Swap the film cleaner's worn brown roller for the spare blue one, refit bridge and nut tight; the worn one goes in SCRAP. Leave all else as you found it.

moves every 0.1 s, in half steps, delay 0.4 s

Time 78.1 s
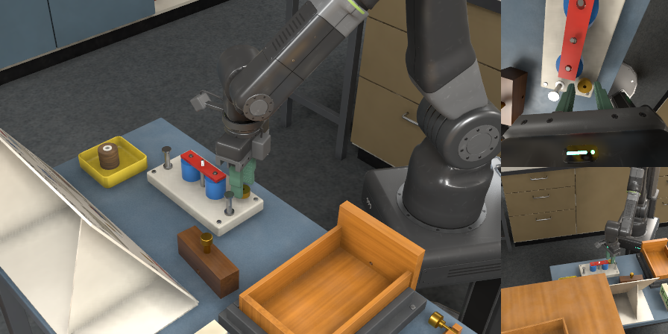C538 R495689472500600500545500589034e548555467

hold
R500498500500500500481
hold
R502500501
hold
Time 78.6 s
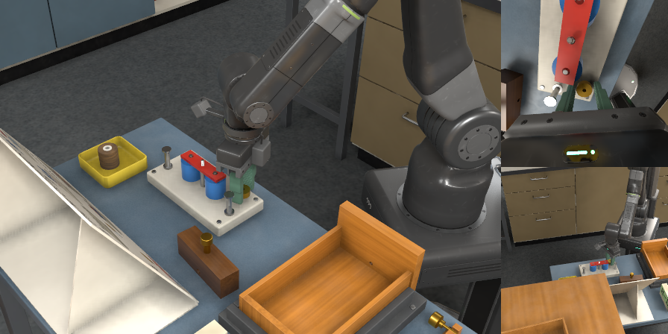C538 R495691472500600500545500589034e547555467

hold
hold
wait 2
R500468500
R500438500
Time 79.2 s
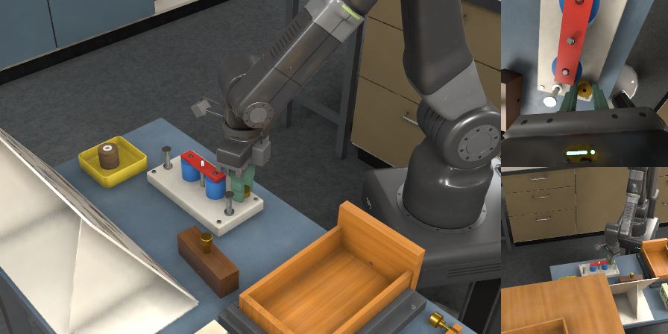C538 R495691472500600500545500589025e547555467

R494414503
R479414509
R449442522
R421480532
R421508532
R441516525
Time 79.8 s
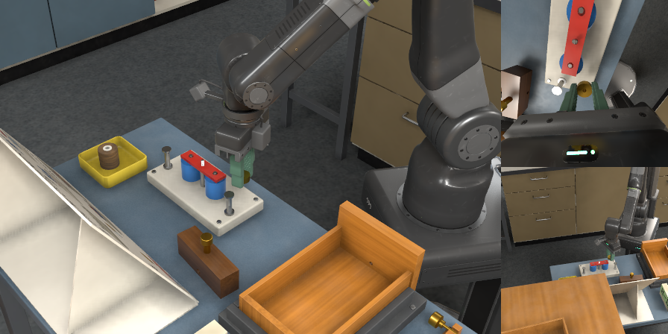C538 R494678472499600500545501589025e558551470

R473510512
R493504505
hold
hold
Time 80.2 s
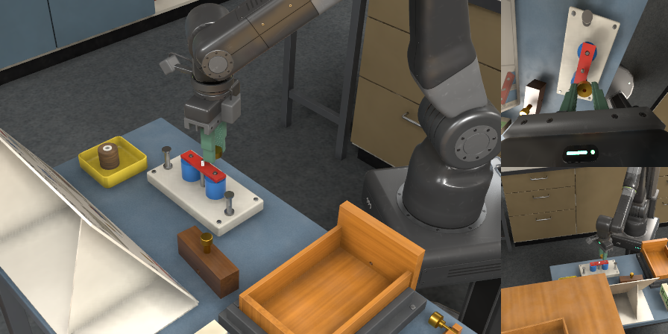C538 R479674478500600499545500589025e547555472

R504502497
R504504497
R503506499
R502508501
